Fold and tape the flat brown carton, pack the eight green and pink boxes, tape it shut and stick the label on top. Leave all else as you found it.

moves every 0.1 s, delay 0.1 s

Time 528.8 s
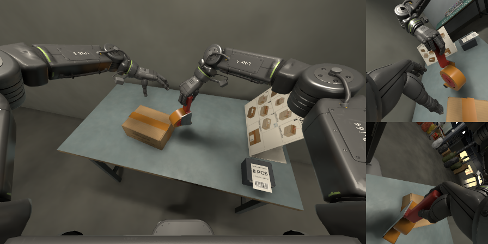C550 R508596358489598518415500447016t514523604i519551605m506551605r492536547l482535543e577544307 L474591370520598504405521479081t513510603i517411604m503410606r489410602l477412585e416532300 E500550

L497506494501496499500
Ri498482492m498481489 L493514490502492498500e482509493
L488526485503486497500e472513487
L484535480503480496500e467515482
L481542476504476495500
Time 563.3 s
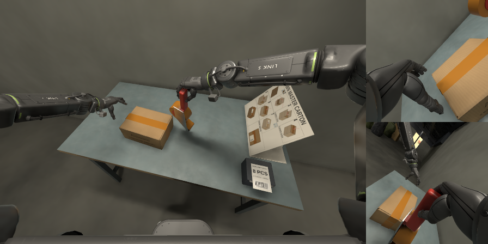C550 R503589357469594514414466537016t514521604i517552605m504549605r492536547l482535543e590528299 L420626376509598519460521411081t513510603i518411604m503411605r489410602l477412585e395545287 E500550

hold
hold
R504501495501500503500 L507504501499503501500
R508503490503499507500t503541477m501488494 L514509503497506502500
R514507484505498512500 L525517507494511504500
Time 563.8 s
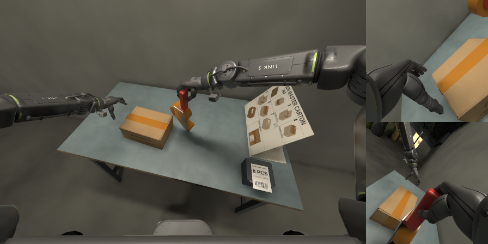C550 R504589357468594514414465537016t515521604i516552605m504548605r492536547l482535543e591529299 L420626376509598519459520411081t513510603i518411604m503411605r489410602l477412585e396545287 E500550

R519510480507496517500 L533521510492514506500e532518529
R523512477508496520500e530550486 L536524511491515506500e536526528
R524513476508496521500 L534525509491514506500e536530524
R523514476509497522500e533596458 L524523506493510504500e529530517
R523517476510497523500t502541477e526610451 L515521503496506503500e521528510
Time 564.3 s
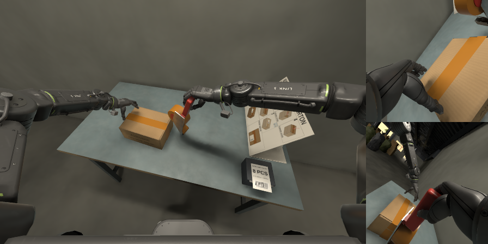C550 R509593349447583519423444530016t515521604i517552605m506549605r492536547l482535543e606547292 L432635380504600506441507419081t513510603i518411604m503411605r489410602l477412585e408552298 E500550

R525524480510498522500e513608447 L507519500e513526505
R528533484510500522500 L503520499
R521537486509500522500t501541478m499487493 L501519498
R514538488508500523500 L500518498
R511534494507500523500 L499512499
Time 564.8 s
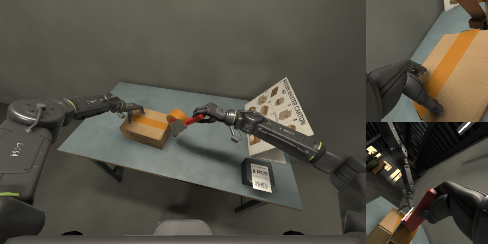C550 R517604341423559525444419518016t515521604i517552605m506549605r492536547l482535543e612586272 L436645381501600502437502422081t513510603i518411604m503411605r489410602l477412585e414563300 E500550

R509526500505498522500
R507516509502496520500
R505507517500494518500 Lm500499501
R504501522499493518500t500541478i500483493 L499507498499501500500
R503498523499493517500
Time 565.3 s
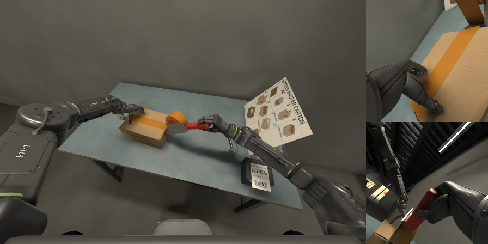C550 R522614343409532525470405512017t515520604i517551604m506548605r492536547l482535543e601602269 L436647382502600503437503422081t513511603i518411604m504411605r489410602l477412585e415566302 E500550

R501497520499493516500i500484494m498490494 Lm500498501
R499498516500494514500i500486495m498492495
R496501511501496512500 Lm500497501
R494505506t499545478m500495497 Lt500498500
R492508503m501497498
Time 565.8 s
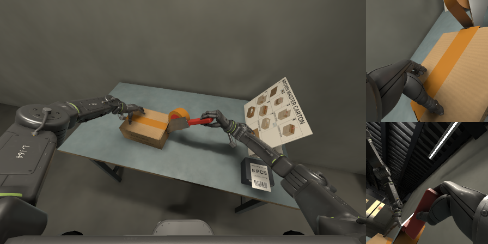C550 R525614350403518516484402514019t515516604i518550604m504544603r492536547l482535543e591604278 L435647382502600503437504423081t513512603i518411604m503412605r489410602l477412585e414566301 E500550

R492510501503500507500
R491510501 Lt500497501m501497501
R489508501502500506500 Lt500496501
R484500503501499502500 Lm502497500
R478492505500499497500 Lt501495501
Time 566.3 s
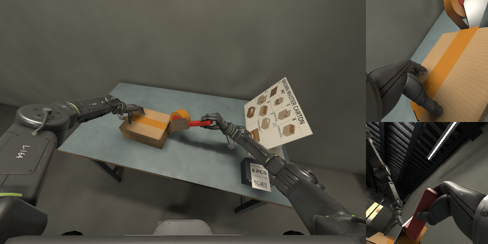C550 R525619351403516516487402514019t515516604i518551604m505545603r492536547l482535543e586605279 L435647382502600503437504423081t512511602i518411604m502411605r489410602l477412585e414566301 E500550

R469483509498499492500 L500507499t502494501m502497500
R462477511497499488500 L500507499
R459474512496499486500t497545478i499486495m499496499 Lt502495501
R460472511496499485500 Lt502496501
R468474507497500484500 Lt502497501m501500501
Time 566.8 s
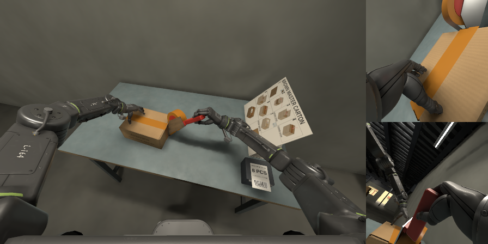C550 R516615354408536514467408521019t515516604i519551604m505545603r492536547l482535543e591600282 L435647382501600503437503423081t512510603i518411604m503409605r489410602l477412585e415566302 E500550

R477476502499501483500
R484477497500501482500 Lt503496501m501500501
R487477495500500481500 L500506498
R490478494500500480500t507544478i498487495m500490494 L500498496
R492479496500501480500t513541480i499490496m500485492 L498489493
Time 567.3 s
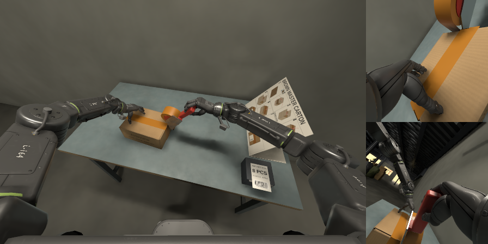C550 R508606355424564512441424526016t501521602i520548604m504551606r492536547l482535543e600584288 L436647382502600503437503423081t513510603i518411604m504409605r489410602l477412585e415566301 E500550

R491475500500501479500 L494473489m500501501
R489471504500501479500t516540480m499484492 L488459484t500501500m500502500e471465487
R487468507500501479500t517540480i497492497m498483491 L480454479t499503500m499501499e467466481
R487469510500502480500 L475458477t498503500m499501499e466475476
R490474511500502484500t517540479i497490496m500484491 L476467481t499502500e472485479
